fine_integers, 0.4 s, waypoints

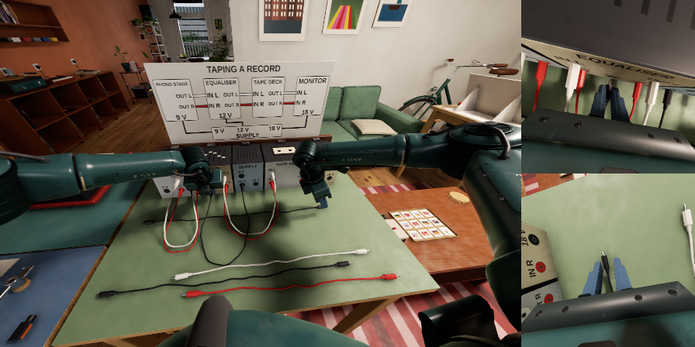R 462 -311 45, -5 -42 -91, -99 13 0, 21. L 592 55 47, 42 -5 -91, -10 -99 0, 11. Base. Camera 113 -19 480, 77 -17 -62, -22 -98 0
46154,-31122,4469,18352,-20934,4100,2081,59191,5548,4714,30379,-1582,6766,1083,0,0,0

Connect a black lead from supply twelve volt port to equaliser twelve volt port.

46162,-31121,4483,18354,-20934,4101,2081,60096,5408,4718,30400,-1467,6755,2,6,2,1
